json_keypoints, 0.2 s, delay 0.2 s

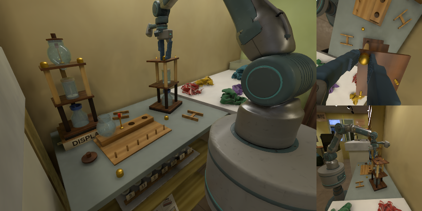R 629 97 356, -1 1 -100, 87 48 -1, 25. Base. Camera -227 411 453, 87 -27 -41, -32 -95 -6
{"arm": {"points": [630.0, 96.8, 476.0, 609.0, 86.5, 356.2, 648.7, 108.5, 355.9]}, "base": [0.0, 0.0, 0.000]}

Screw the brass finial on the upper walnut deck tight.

{"arm": {"points": [630.1, 93.1, 475.7, 609.1, 90.6, 355.8, 649.8, 95.9, 355.6]}}
